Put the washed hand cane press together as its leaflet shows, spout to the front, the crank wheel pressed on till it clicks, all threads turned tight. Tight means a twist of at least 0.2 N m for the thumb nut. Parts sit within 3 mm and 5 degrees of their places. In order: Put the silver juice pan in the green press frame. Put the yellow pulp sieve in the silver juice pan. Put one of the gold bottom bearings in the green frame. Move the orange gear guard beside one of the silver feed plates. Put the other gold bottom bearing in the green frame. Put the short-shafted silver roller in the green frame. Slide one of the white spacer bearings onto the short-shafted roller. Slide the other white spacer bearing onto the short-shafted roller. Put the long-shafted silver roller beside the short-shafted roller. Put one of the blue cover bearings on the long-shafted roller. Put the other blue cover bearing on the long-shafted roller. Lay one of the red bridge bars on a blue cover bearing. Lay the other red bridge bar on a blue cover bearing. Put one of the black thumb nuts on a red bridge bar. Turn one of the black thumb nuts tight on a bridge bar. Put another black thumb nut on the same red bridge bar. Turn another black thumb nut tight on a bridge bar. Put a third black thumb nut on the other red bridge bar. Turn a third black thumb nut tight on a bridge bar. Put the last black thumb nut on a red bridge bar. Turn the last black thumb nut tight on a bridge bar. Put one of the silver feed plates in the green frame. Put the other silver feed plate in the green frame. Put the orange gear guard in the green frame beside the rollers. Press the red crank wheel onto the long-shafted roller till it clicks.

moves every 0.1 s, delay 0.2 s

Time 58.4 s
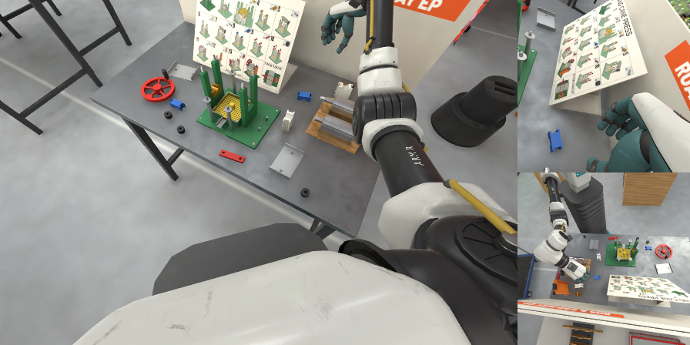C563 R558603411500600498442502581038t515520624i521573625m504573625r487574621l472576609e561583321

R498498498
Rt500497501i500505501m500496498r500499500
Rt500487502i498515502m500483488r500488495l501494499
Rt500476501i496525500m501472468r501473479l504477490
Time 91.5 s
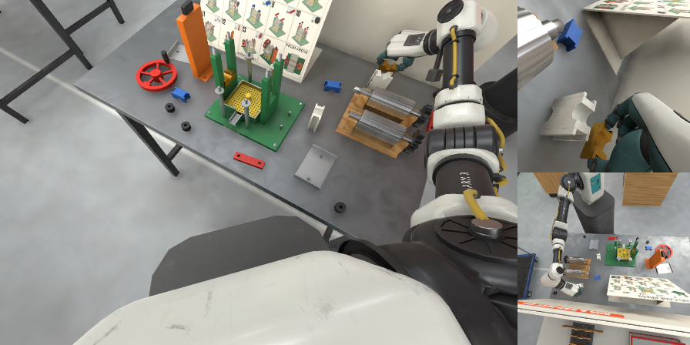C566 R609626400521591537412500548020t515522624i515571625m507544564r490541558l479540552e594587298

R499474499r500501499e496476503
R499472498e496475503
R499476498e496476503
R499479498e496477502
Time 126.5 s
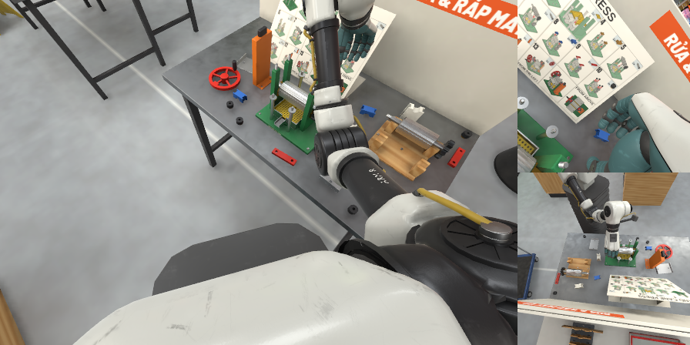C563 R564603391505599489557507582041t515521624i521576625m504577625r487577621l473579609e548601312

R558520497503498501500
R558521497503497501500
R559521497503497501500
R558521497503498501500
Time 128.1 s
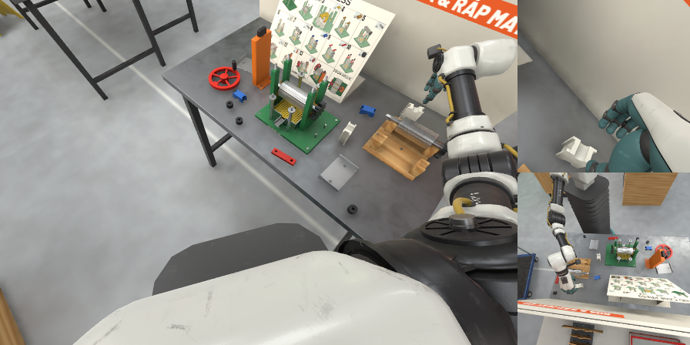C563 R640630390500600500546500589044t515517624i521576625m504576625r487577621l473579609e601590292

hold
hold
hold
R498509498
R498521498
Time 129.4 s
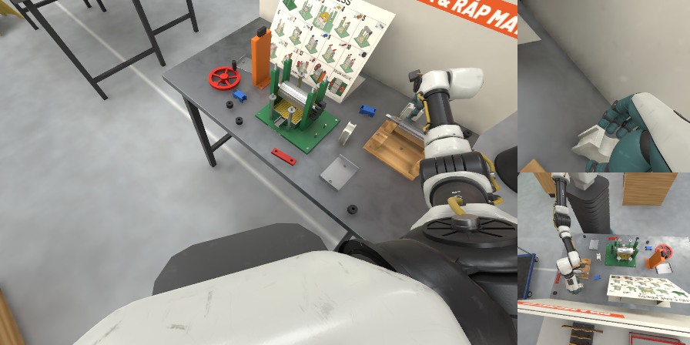C563 R639648390500600500545500589044t515517624i521576625m504576625r487577621l473579609e594595295

hold
hold
R499497498
R500496498
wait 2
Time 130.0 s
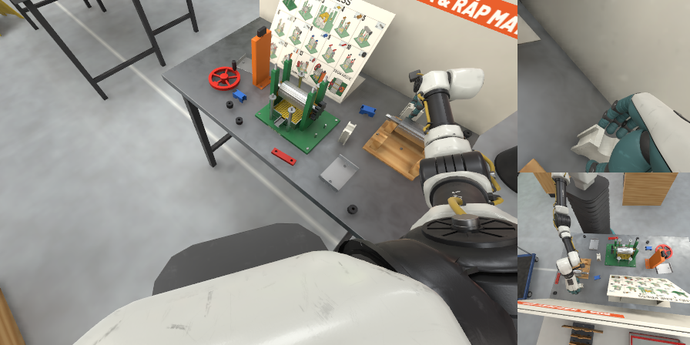C563 R640648390500600500546500589044t515517624i521576625m504576625r487577621l473579609e594595295

hold
Rt500513500i500489500m500489500r500488500l500488500
hold
Ri500489500m500489500r500489500l500489500
Rt501505499i500498500m500499500
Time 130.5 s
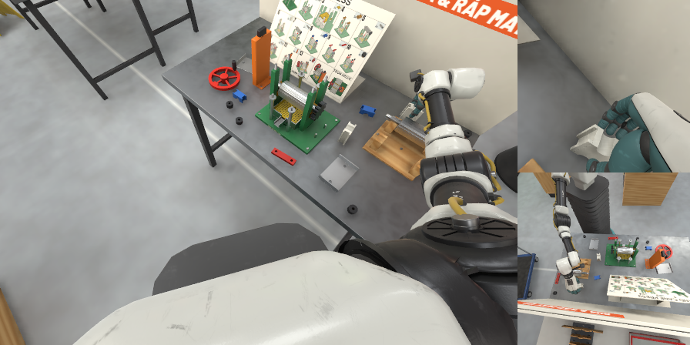C563 R640648390500600500546500589034t515522625i521572625m504572625r487572622l472573609e594595295

Rt501513496i500495498m500498499r500497500l500497500
Rt502522493i500491497m500496498
R499494498t501522492i500488496r500497499
R498487498i499487497m500494498r501496499l500499500
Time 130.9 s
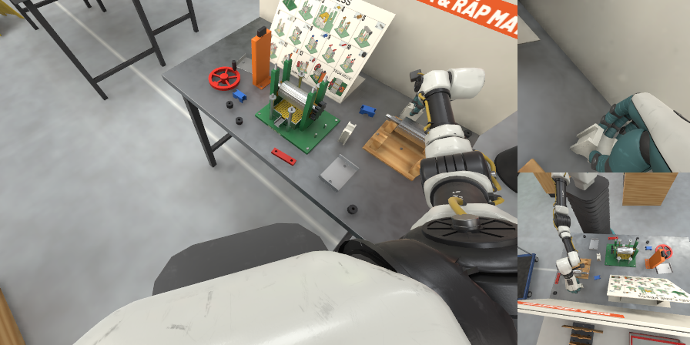C563 R640648390500600500546500589022t516530624i521567625m504567625r487565622l473565609e594595295

R499480498i499486496m500493498l500499500
R499476498
R498480498
R499489498
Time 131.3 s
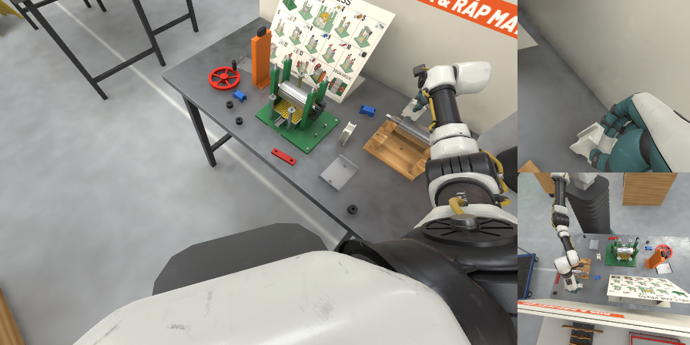C563 R640643390500600500546500589020t516531624i520567625m504566625r488565622l473564609e596594294

hold
hold
hold
R483492501500495500500
R467485503500490500500
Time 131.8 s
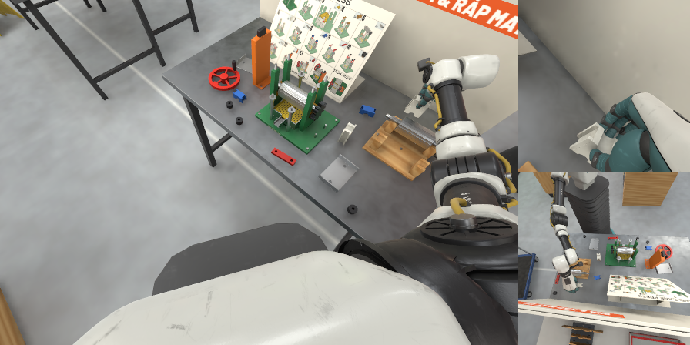C563 R640639390500600500546500589020t516531624i520567625m504566625r488564622l473564609e598593293

R454480504501485500500
R445476505501482500500t499520493
R441474506500481500500
R439474506500480500500
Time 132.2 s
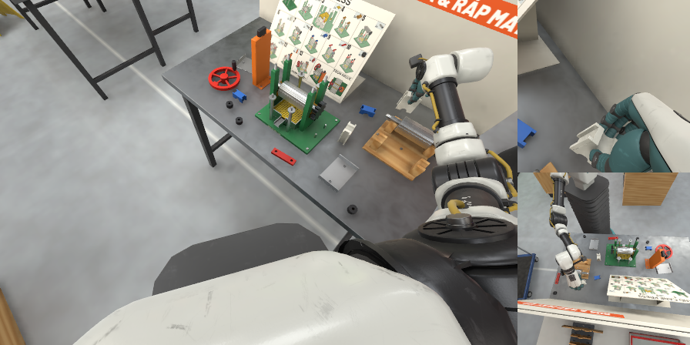C563 R628635391500600501533499594020t516531624i520567625m504566625r488564622l473564609e599594290

R440474507500480501500
R441473507500480501500
R440472507500481500500
R440473506500481500500
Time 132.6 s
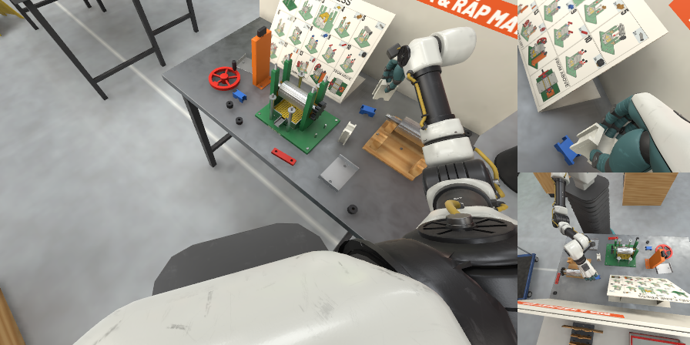C563 R602624394500600501504499600020t516531624i520566625m504566625r488564622l473564609e595597292

R440473507501480501500
R441473507501480501500
R440473506500481500500
R440473506500481500500
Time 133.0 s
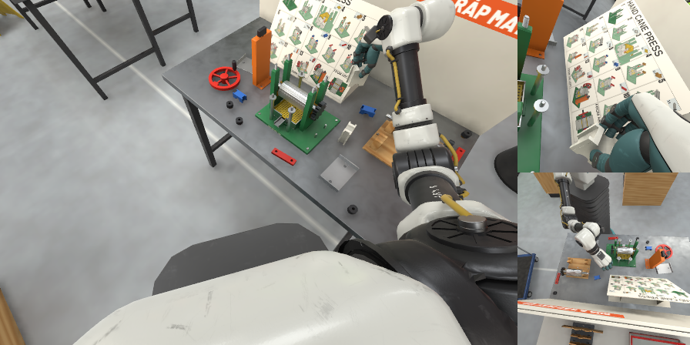C563 R576613398500600502475498597020t516531624i520566625m504566625r488564622l473564609e582599302

R441474506501480500500
R440475507501480500500
R439477507500480500500
R441479506500481501500
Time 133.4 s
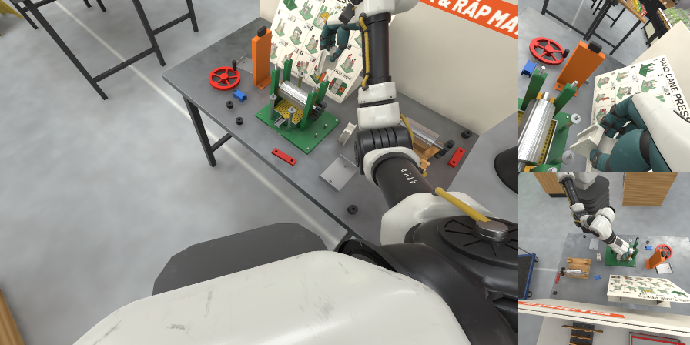C563 R550602401499600502447498585020t516531624i520566625m504566625r488564622l473564609e563596313

R449487505501484501500t498520493i500487496r500496498
R461496503501488500500
R479510501500493500500
R493518500
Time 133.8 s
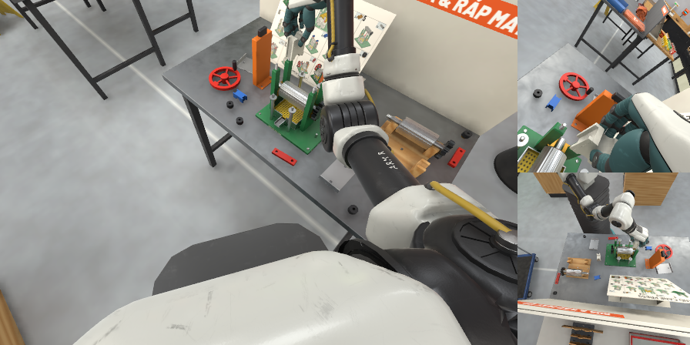C563 R526595404498600502426497567020t515531624i520566625m504566625r488564622l473564609e545588321

R500513498
R500503498501500500500
hold
hold
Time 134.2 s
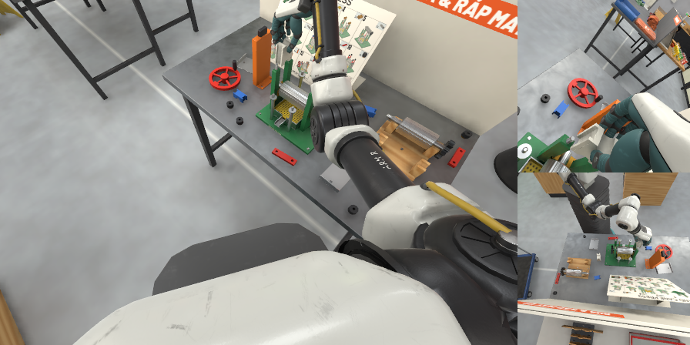C563 R520601404498600502422498562021t515530624i521566625m504566625r487565621l473564609e541589320

hold
hold
hold
R499498499
R499498499
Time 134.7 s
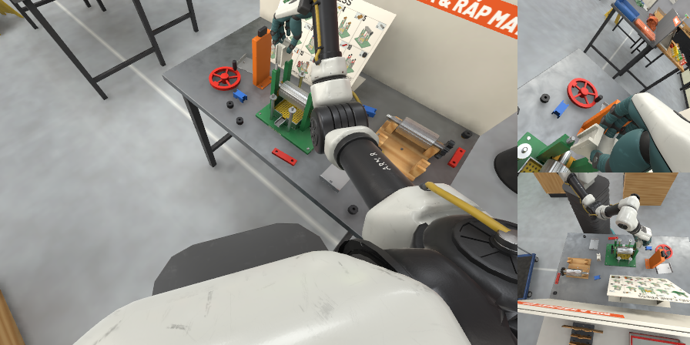C563 R520601404498600503421497562021t515530624i521566625m504566625r487565621l473564609e541589320

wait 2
R500500498499501500500
R500502497499503500500
R500505498
R499508498
R499512498
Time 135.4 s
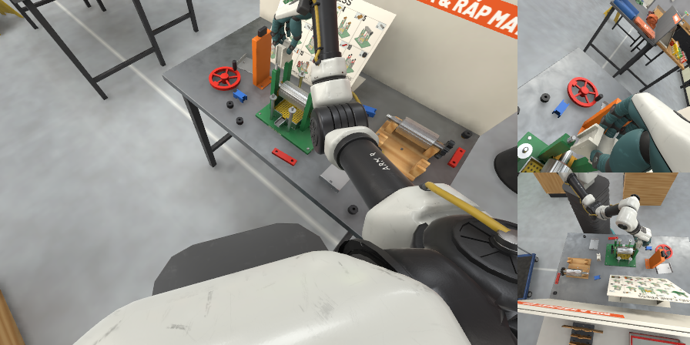C563 R521602404498600502423498564021t515530624i521566625m504566625r487565621l473564609e541590320

R499516499
R499518499
R499519498
R499519498
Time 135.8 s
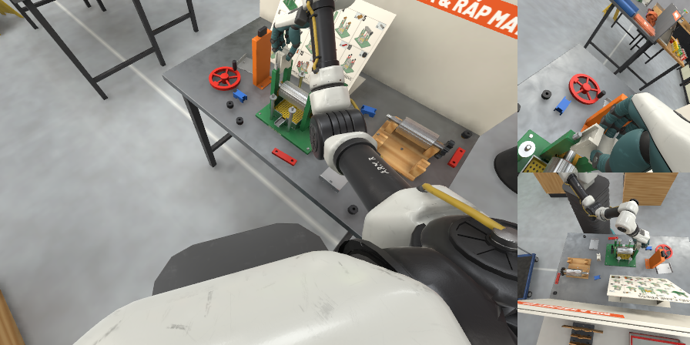C563 R520608404498600502423498564021t515530624i521566625m504566625r487565621l473564609e541593318

R499518499
R499517499
R499515499
R499513498
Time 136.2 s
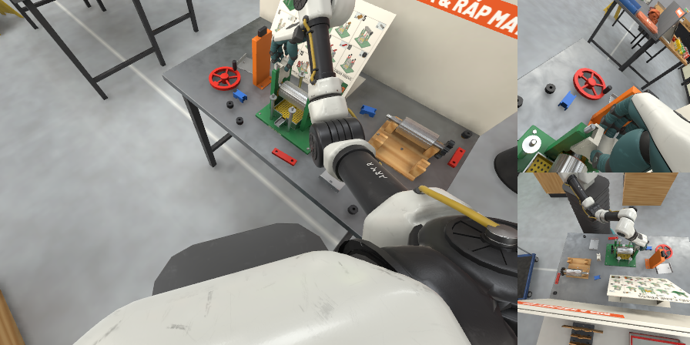C563 R520617404498600501423498564021t515530624i521566625m504566625r487565621l473564609e542596316

R500509498
R500504499
hold
hold
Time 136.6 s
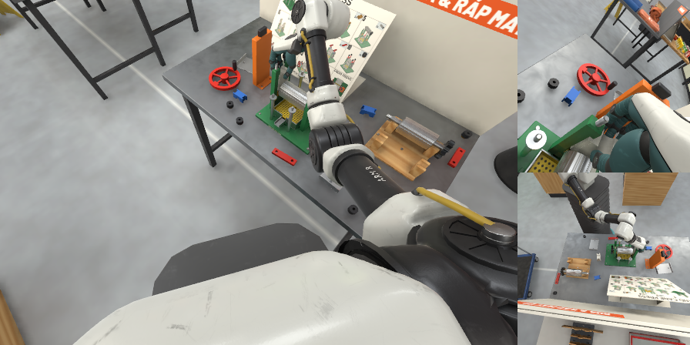C563 R520623404498600501423498564021t515530624i521566625m504566625r487565621l473564609e542599314

hold
hold
hold
hold
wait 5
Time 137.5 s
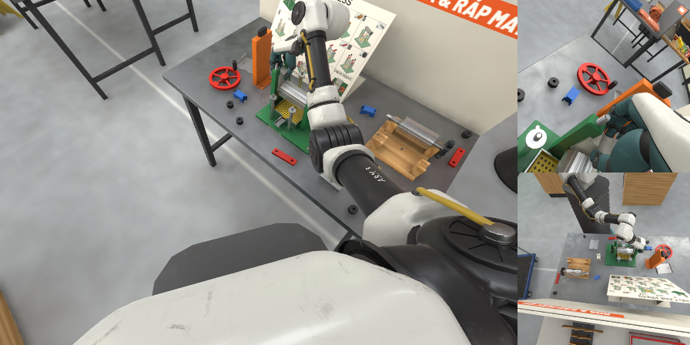C563 R520624404498600502423498564021t515530624i521566625m504566625r487565621l473564609e542599314

hold
hold
hold
Rt499519494r500497499
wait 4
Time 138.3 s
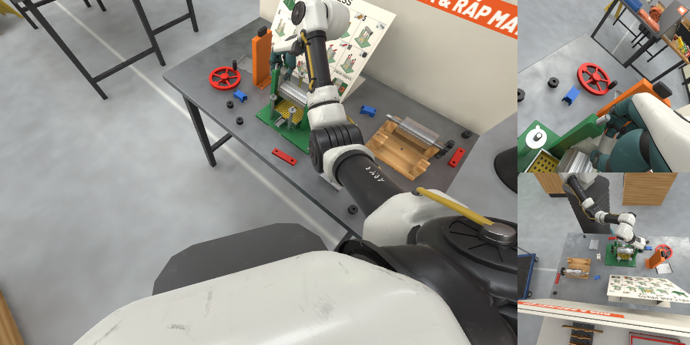C563 R521624404498600502423498564021t515530624i521566625m504566625r487565621l473564609e542599314

hold
hold
hold
hold
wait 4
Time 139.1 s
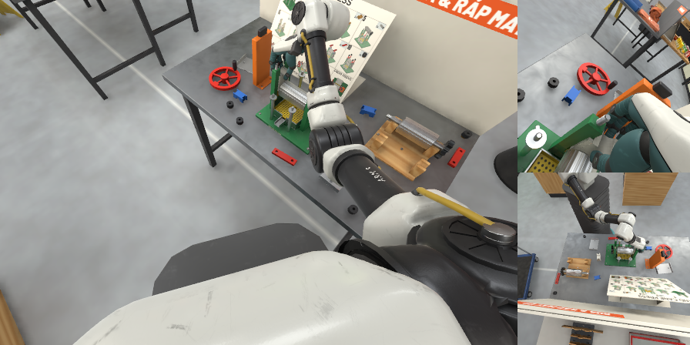C563 R521624404498600502423498564021t515530624i521566625m504565625r487565621l473564609e542599314

hold
hold
hold
hold
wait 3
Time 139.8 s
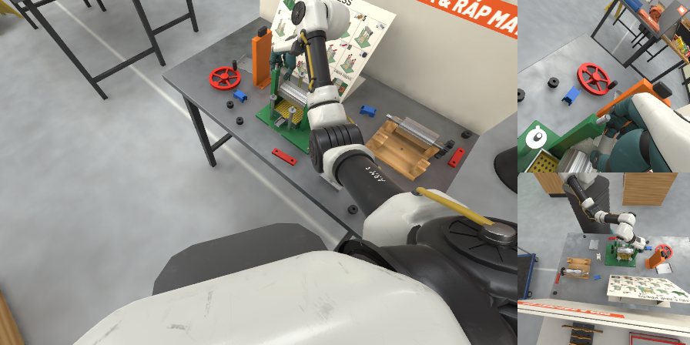C563 R521624404498600502423498564021t515530624i521566625m504565625r487565621l473564609e542599314

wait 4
Rt499515495i500491497m501496498
Rt500505499i500497500m500498500r500499500
Rt500499500i500501500m500501500r500501500l500501500
Rt500497500i500503500m500503500r500504500l500504500
Rt500495500i500505500m500505500r500505500l500506500
Rt500491500i500508500m500508500r500508500l500511500
Rt500493500i500506500m500505500
Rt500496500i500502500
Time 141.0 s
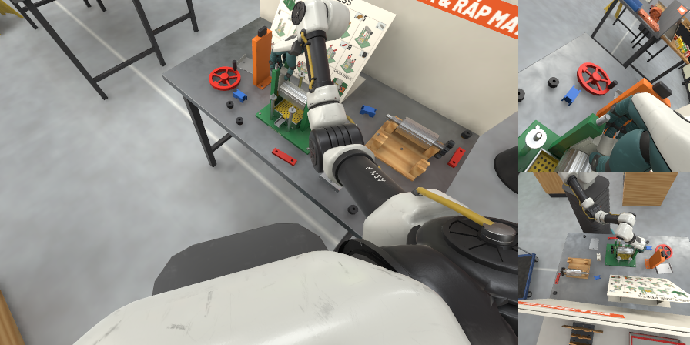C563 R521624404498600502423498564027t515527624i521569625m504568625r487568621l473567609e542599314

R499495498
R499483498
R499470499
R499461499
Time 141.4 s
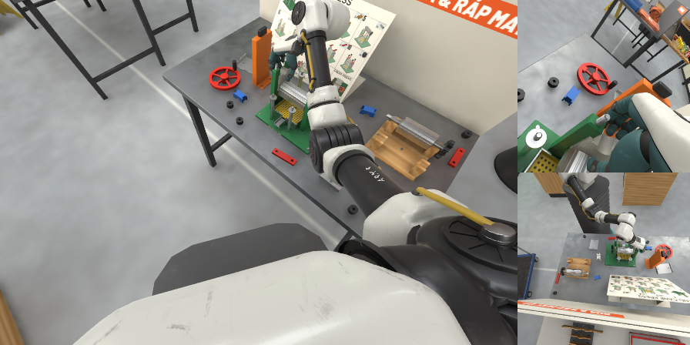C563 R521624404498600502423498564038t515520624i521574625m504573625r487574621l473576609e542599314

R500459498
R505464497
R510475497501500500500
R508487497
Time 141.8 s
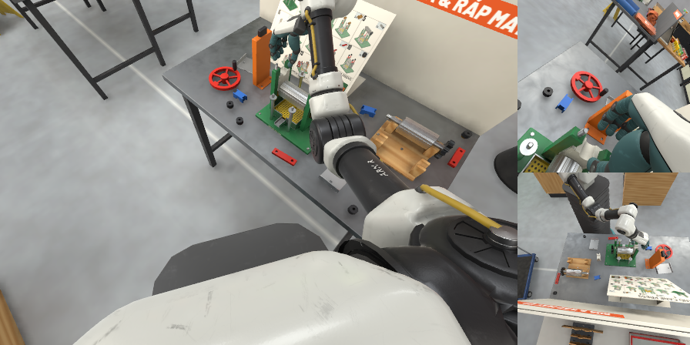C563 R521609404498600502423497564038t515520624i521573625m504573625r487574621l473576609e542593318

R503494498
hold
hold
hold
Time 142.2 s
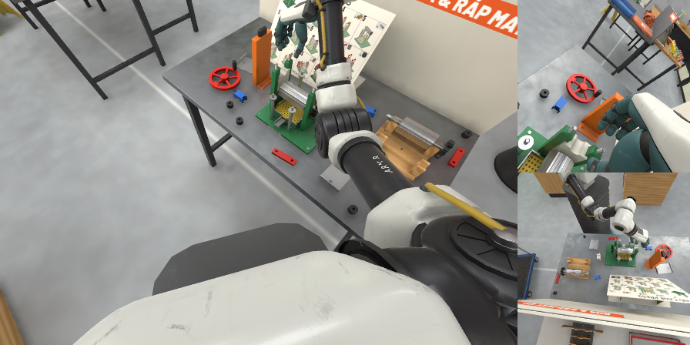C563 R524602404498600503423497564038t515520624i521573625m504573625r487574621l473576609e544592319

hold
B496502500
B485507500
B471513500
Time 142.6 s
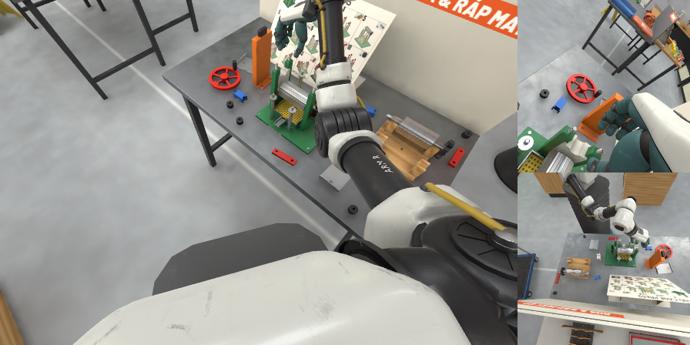C563 R524602404498600503423497564038t515520624i521573625m504573625r487574621l473576609e544591319

B461517500
B459518500
B465516500
B479509500
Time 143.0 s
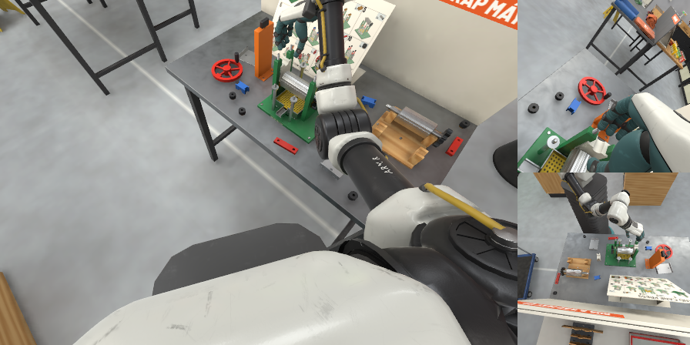C563 R523602402498600503423497564038t515520624i521573625m504573625r487574621l473576609e544592320

hold
hold
R500503506
hold
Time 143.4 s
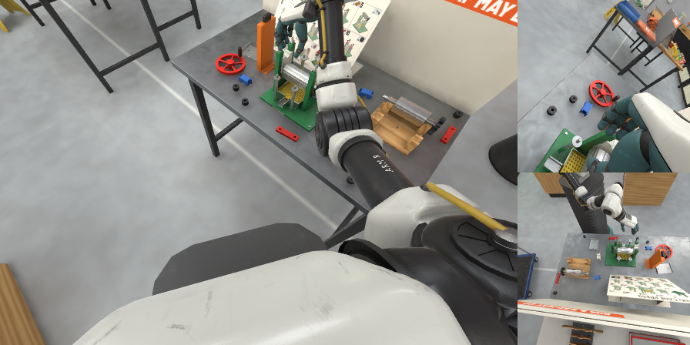C563 R524602405498600503423497564038t515520624i521573625m504573625r487574621l473576609e544591321

hold
hold
hold
hold
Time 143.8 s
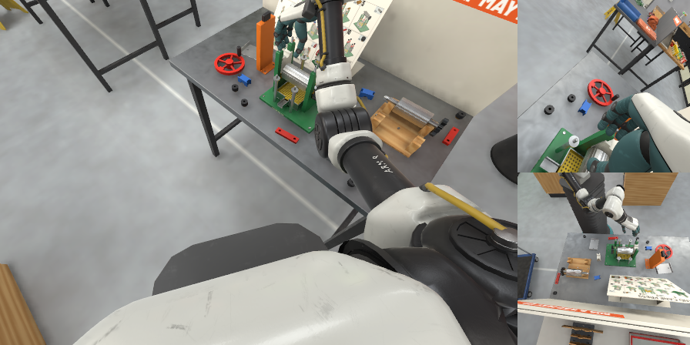C563 R524602403498600503423497564038t515520624i521573625m504573625r487574621l473576609e544591319

hold
hold
R508490495t500497500i500503500m500503500r501503500l500503500
R520483492500499500500
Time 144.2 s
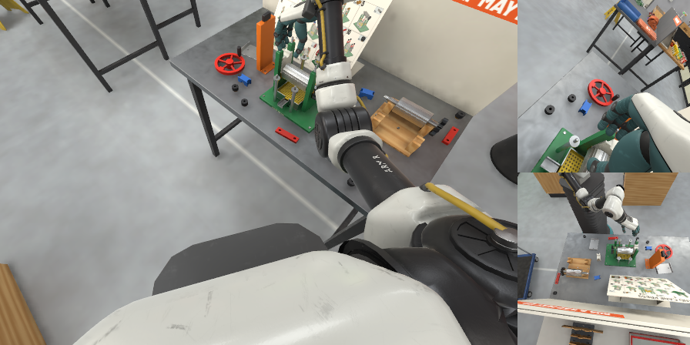C563 R524603404498600503423497564038t515520624i521573625m504573625r487574621l473576609e544591319

R536484489
R548490486499498499500r500501500
R554499485
R556505484499498500500
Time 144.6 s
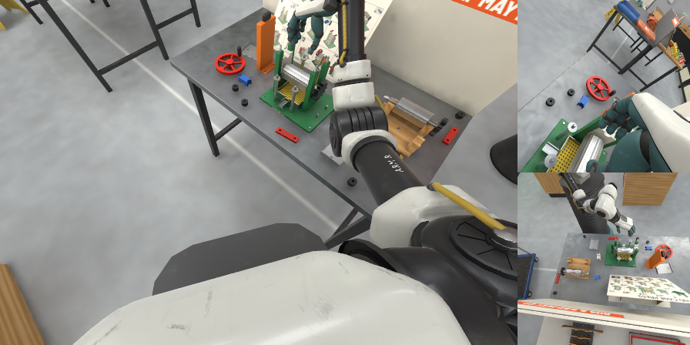C563 R535598401499600503422497563044t515517624i521576625m504576625r488577621l473579609e552591319

R555512484499497500500
R553518485
R549525486499498499500
R545532487
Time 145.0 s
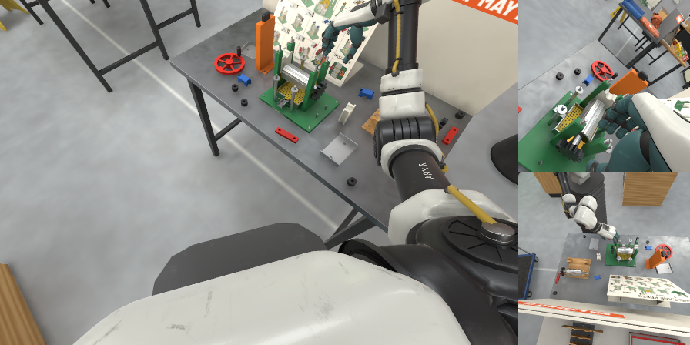C563 R560602394499600501420499560044t515517624i521576625m504576625r488577621l473579609e573591313

R536540489499499500500
R527546491500499500500
R516542494
R508535496500500499500
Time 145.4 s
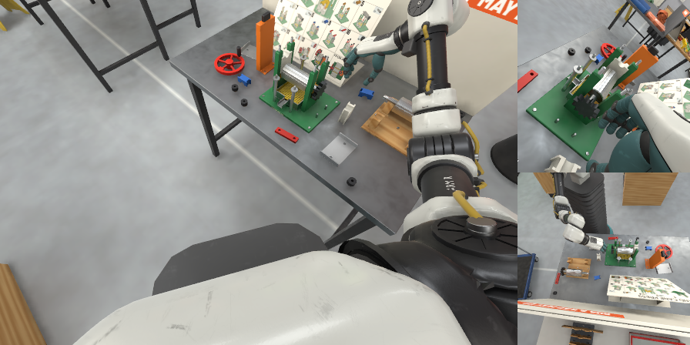C563 R578618390500600500419500558044t515517624i521576625m504576625r488577621l473579609e588592304

R501519498
hold
hold
hold
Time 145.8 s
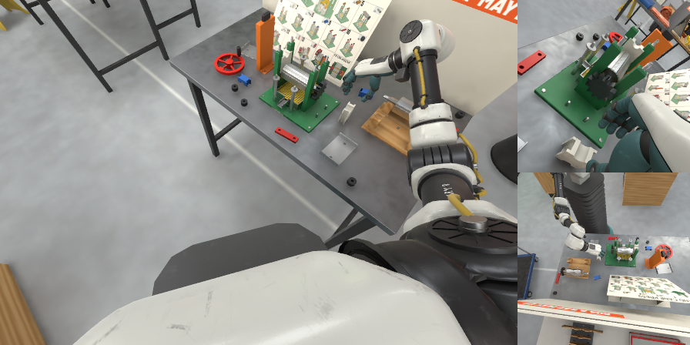C563 R581631389500600500419500558044t515517624i521576625m504576625r488577621l473579609e589595300

R500509498
R499521497
R498527497
R499528498
R499525498
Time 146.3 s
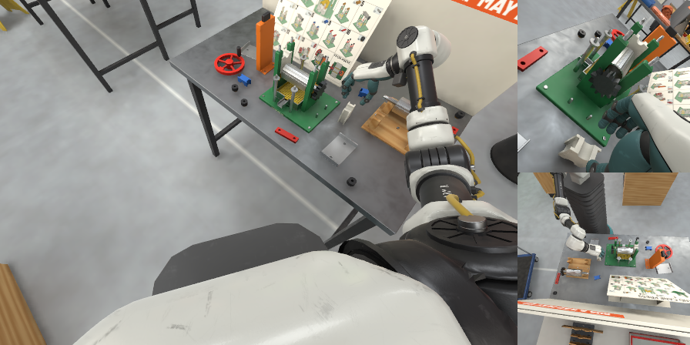C563 R581636389500600500419500558044t515517624i521576625m504576625r488577621l473579609e588597299

R499520498
R500510499
R499501499
hold
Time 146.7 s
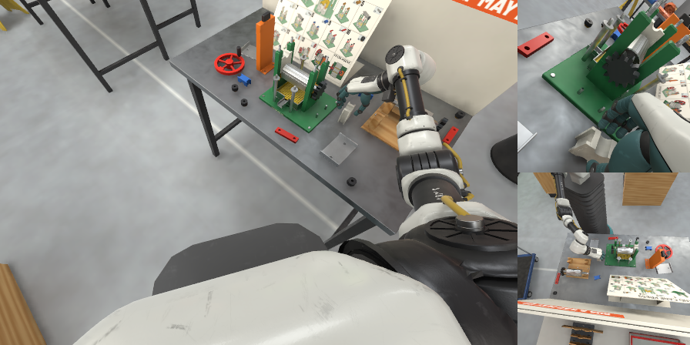C563 R581647388500600500419500558044t515517624i521576625m504576625r488577621l473579609e585600299

R499498498
Rt500506500i500495500m500494500r500495500l500494500
Rt500512500i500488500m500488500r500488500l500488500
Rm500488500l500488500
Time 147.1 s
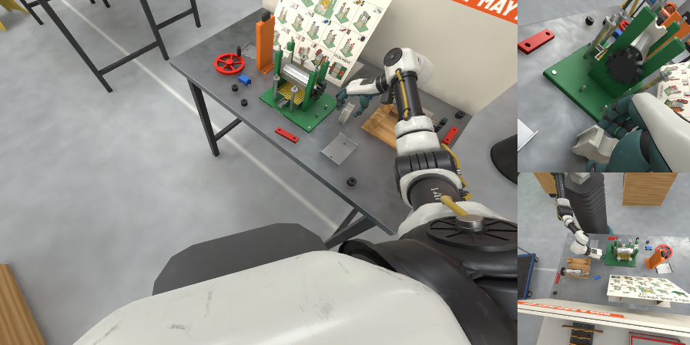C563 R581648388500600500419500558044t515517624i521576625m504576625r488577621l473579609e585600299

Rt501502500i500499500m499500500r500494500l500495500
Rt501508498i500497499m500499499r500496500l500497500
Rt502517495i500493498m500497498
R499497499t502524493i500487497m500493498r500497500l500497500
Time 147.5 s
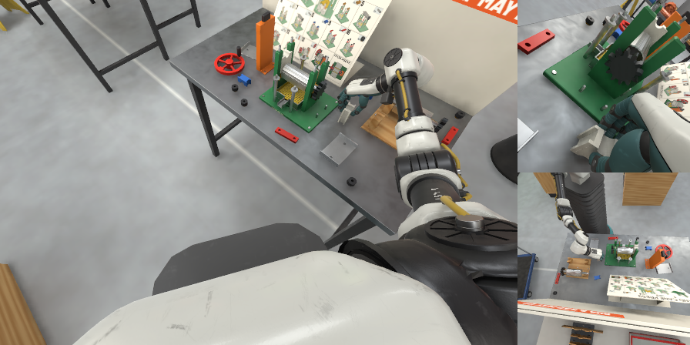C563 R581648388500600500419500558025t515527624i521566625m504566625r488566621l472567609e585600299

R499490499t501520494r500496499
R499483499t501520493i499487496m500494498l500498500
R500478498i499486496m501493498
R500478498
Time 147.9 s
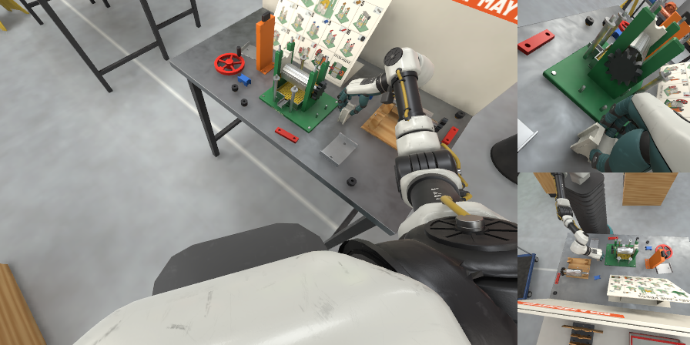C563 R581647388500600500419500558021t516531623i521567625m504566625r488565622l472565609e585600299

R499485498
hold
R499497499
hold
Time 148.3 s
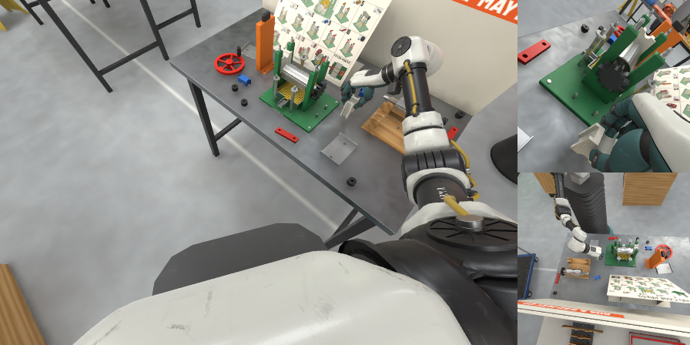C563 R581640388500600500419500558020t516531624i521567625m504566625r487564622l472564609e587598299

R499495499
R498483499
R497468500
R493455502
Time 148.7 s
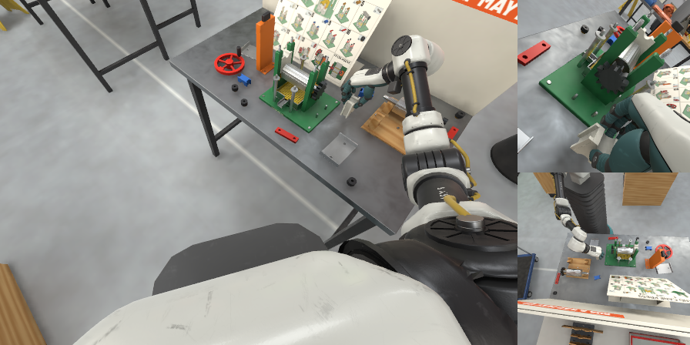C563 R581639388500600500419500558020t516531624i521567625m504566625r487564622l472564609e587598299

R487447504
R481444507500501501500
R475445509
R468449512500501500500
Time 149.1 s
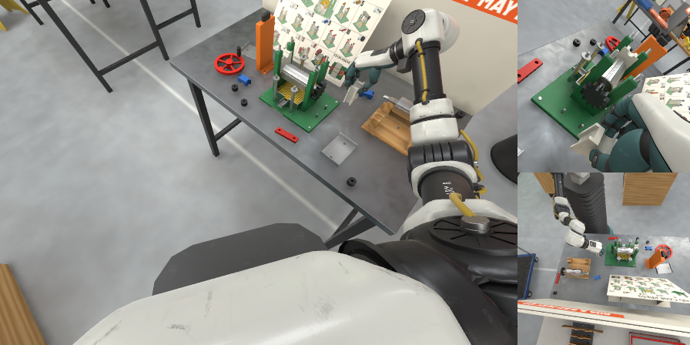C563 R578622390500600500419500558020t516531624i521566625m504566625r487564622l472564609e588594302

R463454515501501500500
R459463517501501500500t500520493m500494498r501496499
R459474517500501500500
R466489513500501500500
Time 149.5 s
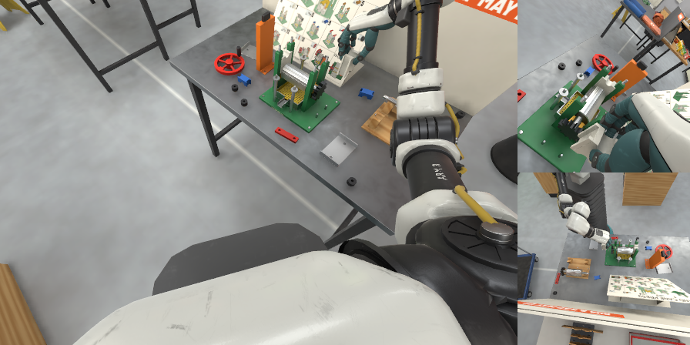C563 R565600396499600501420499560020t516531624i521566625m504566625r487564622l472564609e577588313

R477503508501501500500
R488515504
R496519500
R499513499
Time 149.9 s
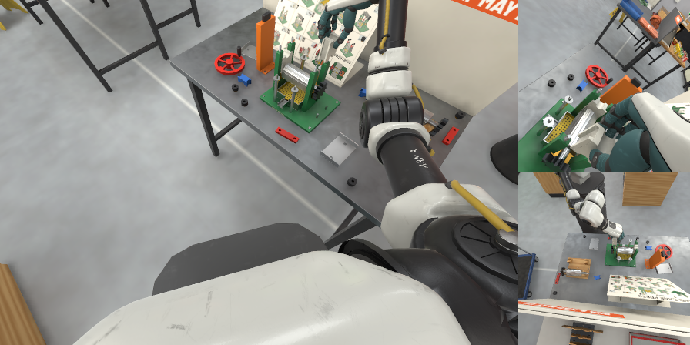C563 R551595402499600501421499561020t516530624i521566625m504565625r488564622l472564609e564585320

hold
hold
hold
hold
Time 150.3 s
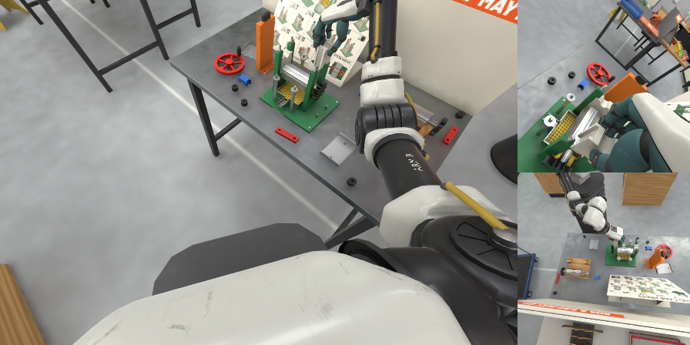C563 R550601402499600501421498561020t516530624i521566625m504565625r488564622l472564609e563588318

R500504497500500501500
R500510497t499520493
R500514497
R499515498
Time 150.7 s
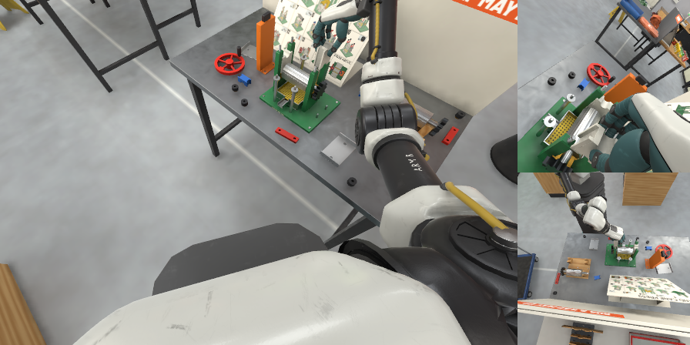C563 R550602402499600501421498561020t516530624i521566625m504565625r488564622l472564609e564588318

R499517499
R499518499
R499519498
R499519498
